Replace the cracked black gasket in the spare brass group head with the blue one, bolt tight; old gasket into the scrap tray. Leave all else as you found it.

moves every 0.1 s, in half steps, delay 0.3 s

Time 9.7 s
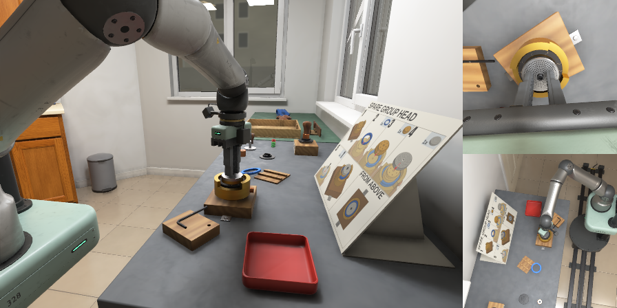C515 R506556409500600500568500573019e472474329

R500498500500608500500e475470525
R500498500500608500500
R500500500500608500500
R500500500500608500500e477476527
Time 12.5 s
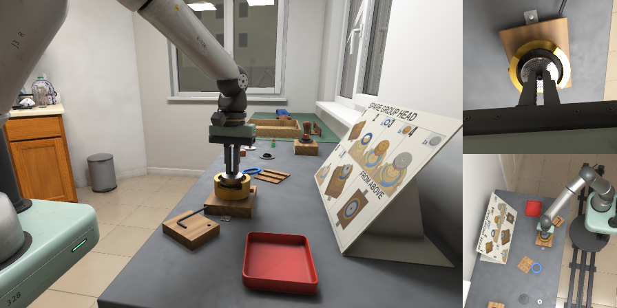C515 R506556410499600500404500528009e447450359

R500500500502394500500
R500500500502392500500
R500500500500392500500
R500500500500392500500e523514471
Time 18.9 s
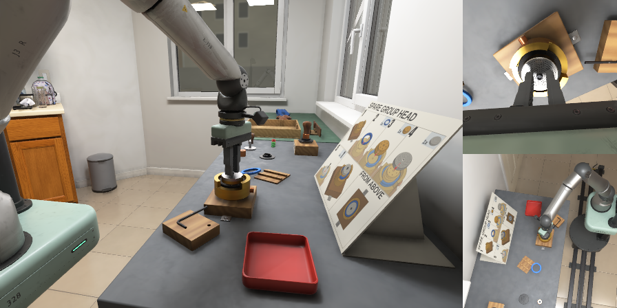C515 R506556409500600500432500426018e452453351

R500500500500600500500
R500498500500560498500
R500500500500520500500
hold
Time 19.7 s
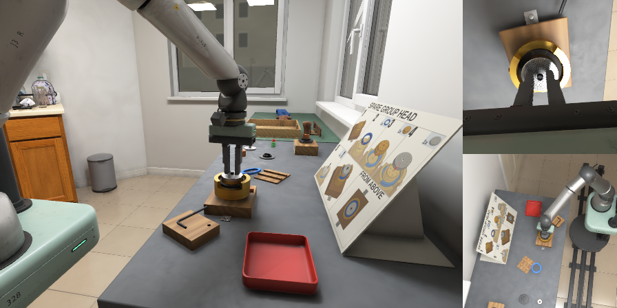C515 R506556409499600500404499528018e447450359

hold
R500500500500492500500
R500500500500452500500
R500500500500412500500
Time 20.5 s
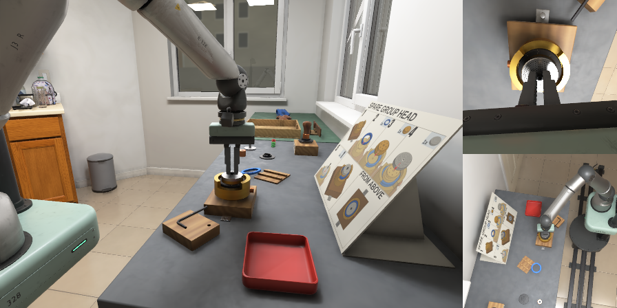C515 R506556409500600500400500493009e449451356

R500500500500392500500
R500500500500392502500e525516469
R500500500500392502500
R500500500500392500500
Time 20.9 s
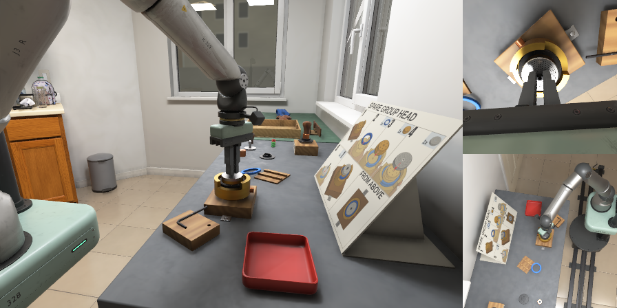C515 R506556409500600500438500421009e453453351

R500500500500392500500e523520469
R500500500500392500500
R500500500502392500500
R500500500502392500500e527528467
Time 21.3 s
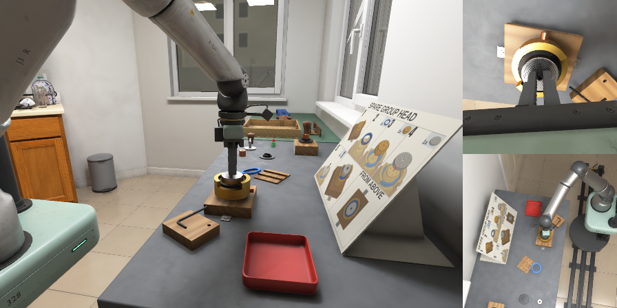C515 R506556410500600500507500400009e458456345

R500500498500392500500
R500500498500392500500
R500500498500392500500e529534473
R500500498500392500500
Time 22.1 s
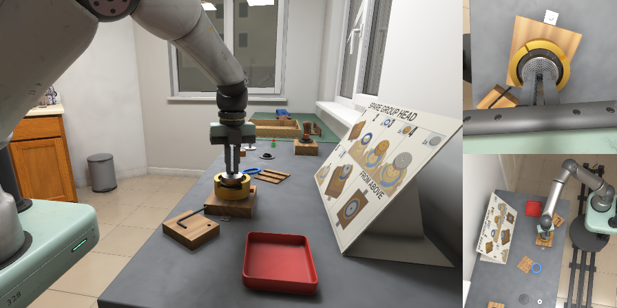C515 R506555410500600500596500527009e469469331

R500500498500392500500e523538483
R500500500500392500500
R500500500500392500500e521540487
R500500500500392500500
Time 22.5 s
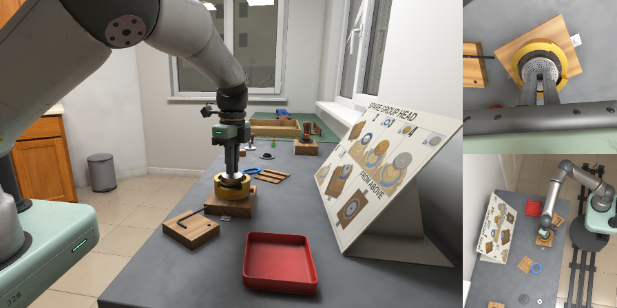C515 R506555410500600500545500590009e474476327

R500500500500392500500
R500500500502400500500e514534491
R500500500500438500500
hold
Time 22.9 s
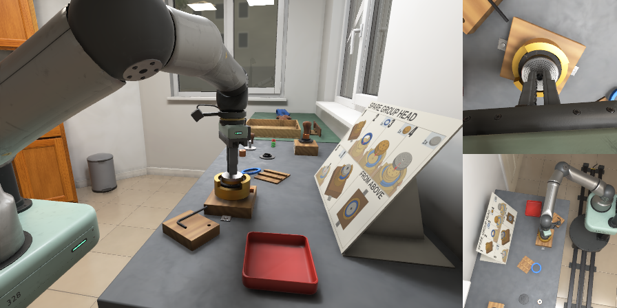C515 R506555409500600500464500593009e479485324

R500500500500498500500
hold
R500500500500500500510
hold
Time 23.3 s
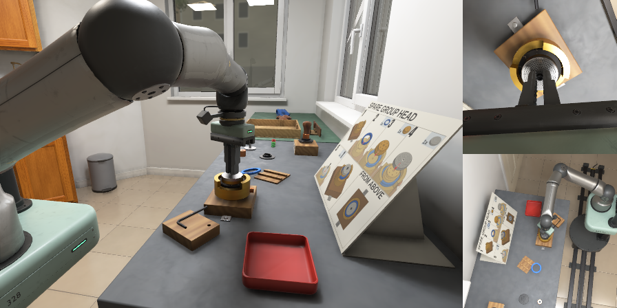C515 R506555409500600500424500565009e480489323

hold
hold
R500500500500508500500
R500500500500546500500
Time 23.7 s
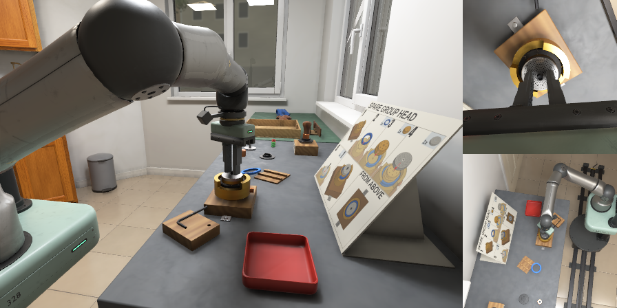C515 R506555409500600500424500565019e480489323

R500500500500588500500e490476506
R500500500500604500500
R500500500500608500500
R498500500500610500500e481464511
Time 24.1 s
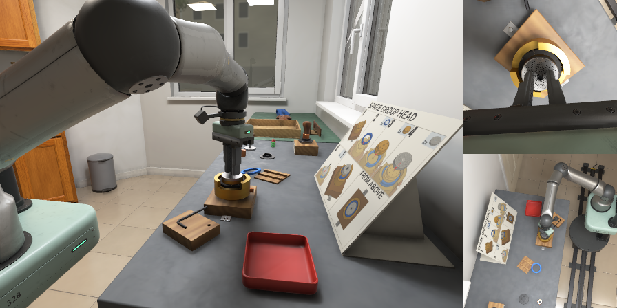C515 R506555409500600500443500582019e480488323

R500500500500608500500
R502500500500608500500
R500498500500608500500e479464517
R500498500500608500500
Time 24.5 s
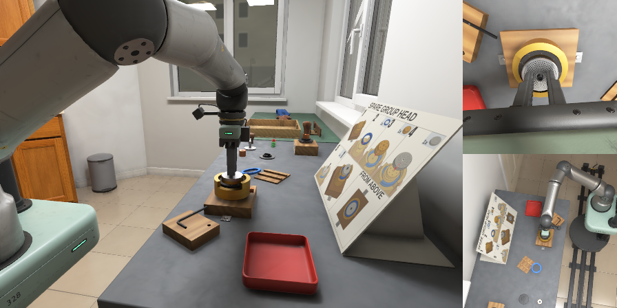C515 R506556409500600500522500597019e476480326

R500500500500608500500e479468519
R500500500500608500500
R500500498500608500500
R500498500498608500500e475468527
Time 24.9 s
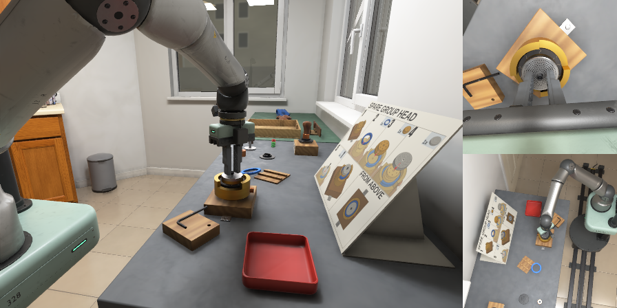C515 R506555409500600500587500549019e471472329

R500500502498608500500
R500500500500608500500
R498498500500608500500e475474523
R500500500500608500500
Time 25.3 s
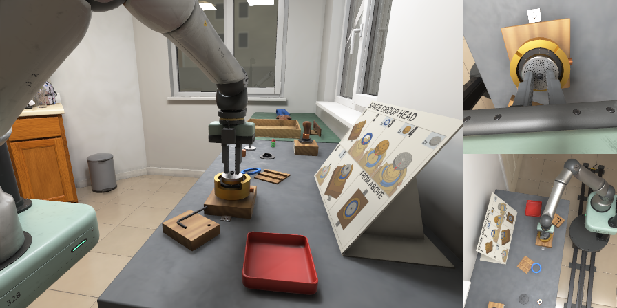C515 R506555410500600500595500468019e466464335

R502500500500608500500
R500498500500608500500
R500500500500608500500e479482525
R500500500500608500500
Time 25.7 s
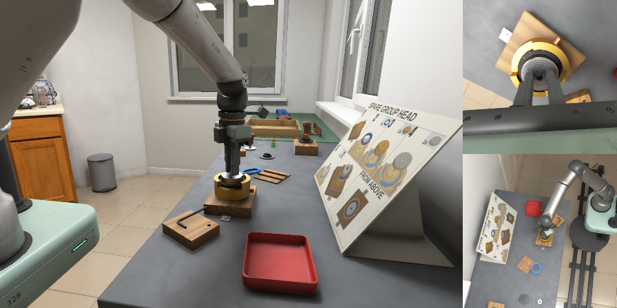C515 R506556409500600500540500408019e460459341

R500500500500608500500
R500500500500608500500
R500500500500608500500e481490523
R500500500500608500500
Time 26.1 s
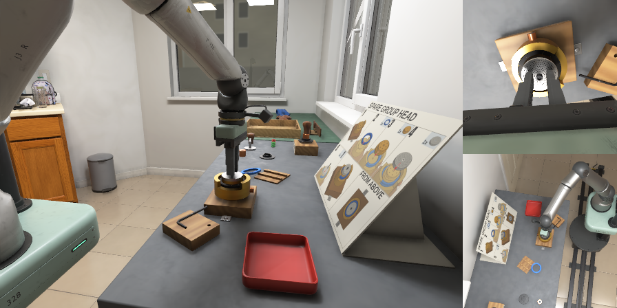C515 R506555409500600500468500405019e455454348

R500500500500608500500
R500500500500608500500
R500500500498600500500e485494519
R500498500498562500500
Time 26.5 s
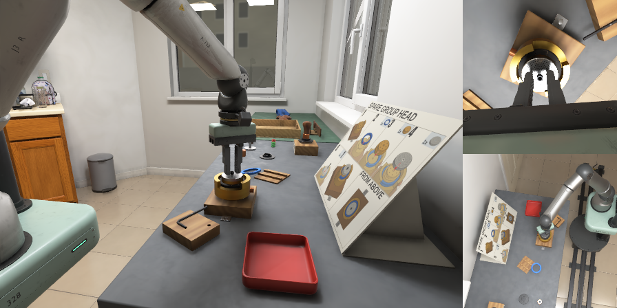C515 R506555409500600500405500470019e451452354

hold
hold
hold
R500502500500500500481
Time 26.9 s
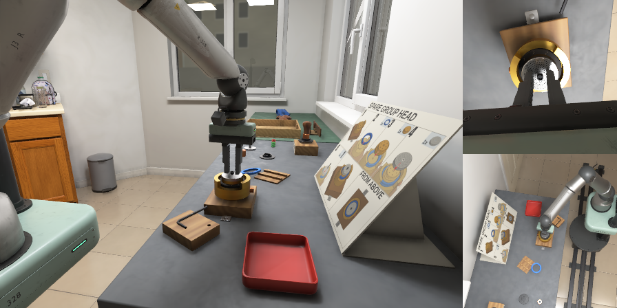C515 R506555409500600500404500528019e448450358

hold
hold
R500500500
R500500500500474500500
R500500500500430500500
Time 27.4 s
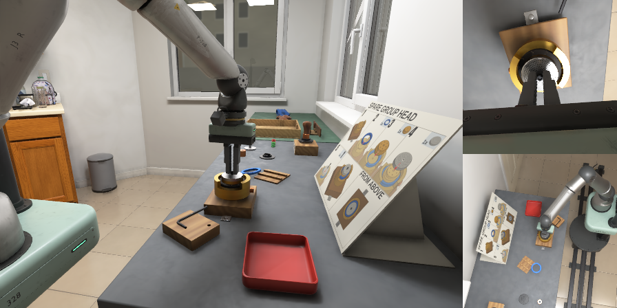C515 R506555409499600500404500528009e448450358

R500500500502402500500
R500500500502394500500
R500500500500392500500e521510471
R500500500500392500500
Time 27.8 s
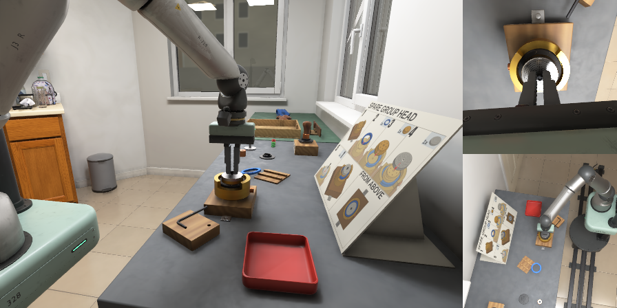C515 R506555409500600500400500503009e449451357

R500500500500392500500
R500500500500392500500
R498500500500392502500e525516469
R498500500500392502500
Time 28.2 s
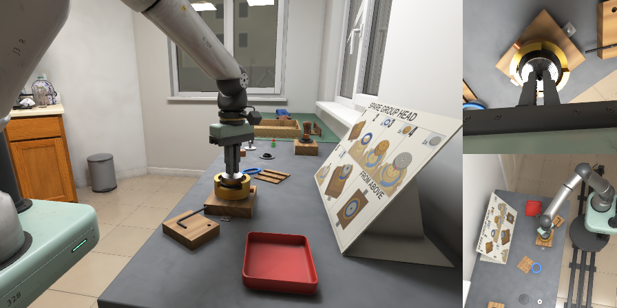C515 R506555409500600500430500428009e453453351

R498500500500392500500
R498500500500392500500e525522469
R498500500500392502500
R498500498500392502500
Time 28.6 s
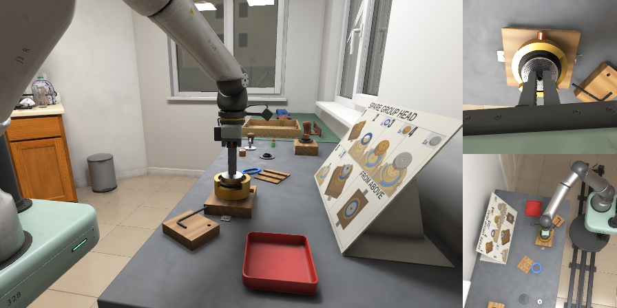C515 R506555410500600500506500400009e458456345

R498500498500392502500e527530469
R498500498500392502500
R498500498500392500500
R500500498500392500500e527534473
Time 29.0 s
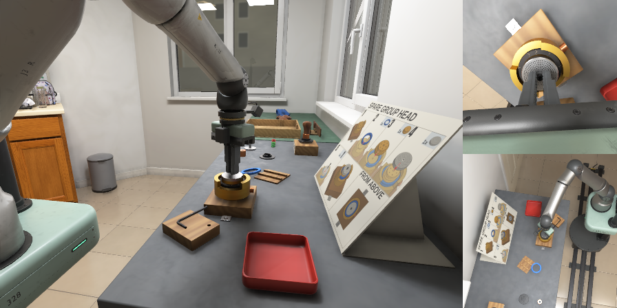C515 R506555410500600500571500430009e463461338

R500500498500392502500
R500500498500392500500
R500500498500392500500e523538479
R500502498500392500500
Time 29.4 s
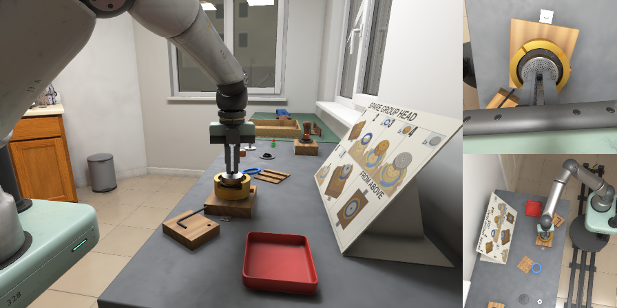C515 R506555410500600500599500517009e469468332

R500502500500392500500
R500502500500392500500e523540483
R500502500500392500500
R500502500500392500500
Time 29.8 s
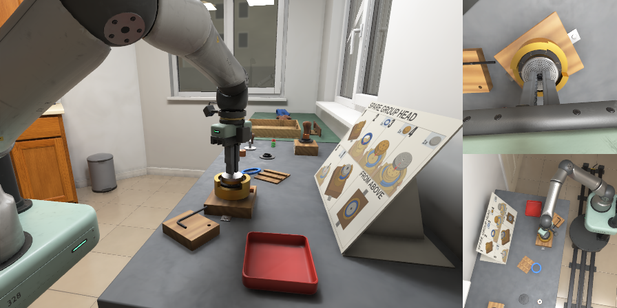C515 R506555410500600500554500584008e474476327

R500502500500392502500e519540489
R500502500500392502500
R500502500502416500500
R500502500502462500500
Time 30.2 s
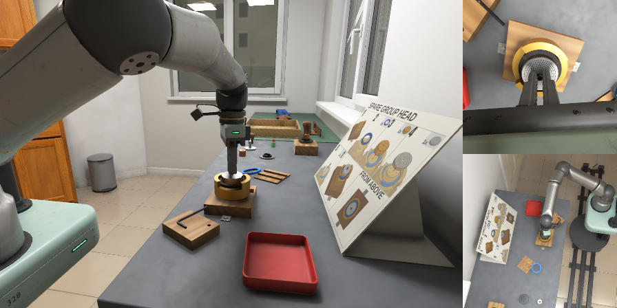C515 R506555409500600500474500596008e478484324

hold
hold
R500502500500500500510
hold
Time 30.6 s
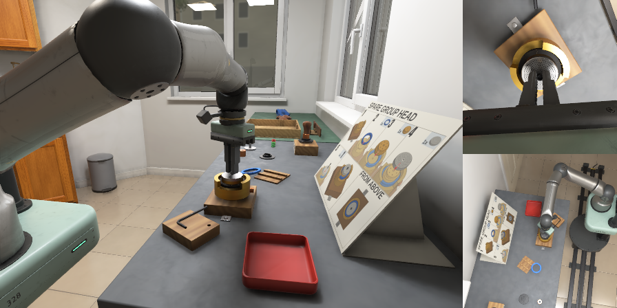C515 R506555409500600500425500566008e480489323

hold
hold
R498500500500508500500
R500500500500546500500e498492504
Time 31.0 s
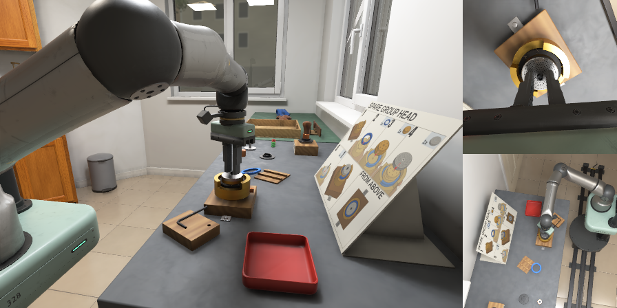C515 R506555409500600500424500565018e480489323

R500500500500588500500
R500500500500604500500
R498498500500608500500e483466511
R500500500500608500500
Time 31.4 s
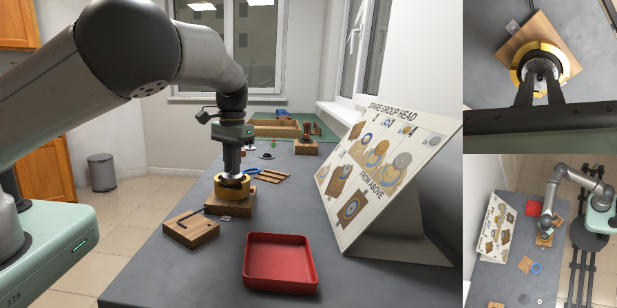C515 R506555409500600500435500576018e480488323

R500500500500608502500
R500498500500608500500e481464517
R502500500498608500500
R500500500500608500500
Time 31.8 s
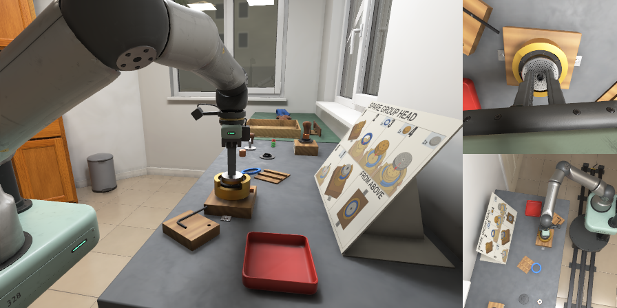C515 R506555409500600500512500599018e476480325

R500498502500608500500e477466519
R500498500500608500500
R500500500500608500500
R500500500500608500500e477470523
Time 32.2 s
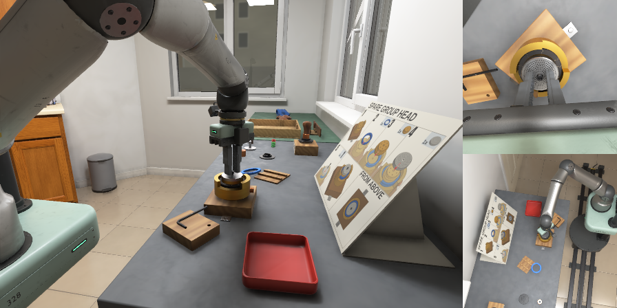C515 R506555409500600500582500558018e471472329

R500500500500608500500
R500500500500610500500
R498498500500608500500e477474527
R500500500500608502500
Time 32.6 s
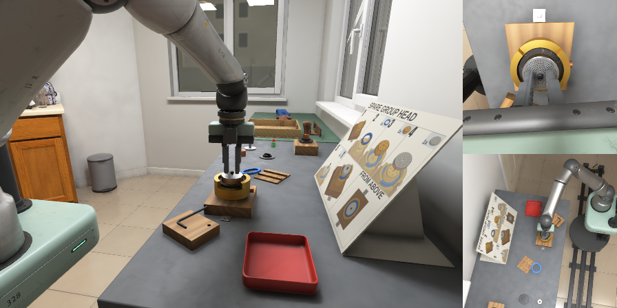C515 R505555409500600500599500489018e466465335

R500500500500608502500
R500500500500608500500
R500500500498608500500e477482527
R500500500498608500500
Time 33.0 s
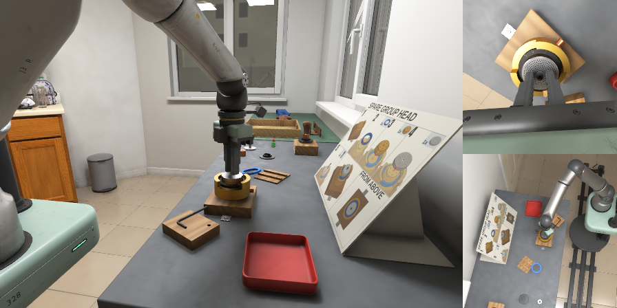C515 R506555409500600500549500413018e461459341

R500500500500608500500
R500498500500608500500e479486523
R502498500500608500500
R500500500500608500500
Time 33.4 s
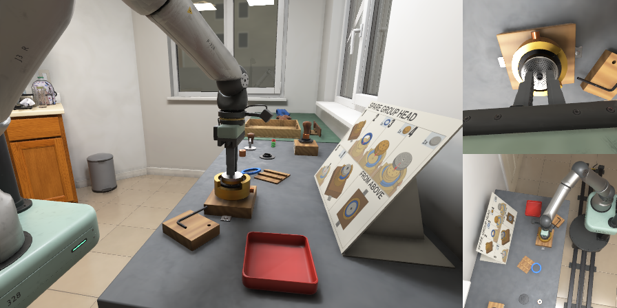C515 R506555409500600500468500405018e455454348

R500500500500608498500
R500500500498608500500e483492521
R500500500500600500500
R500500500500562500500
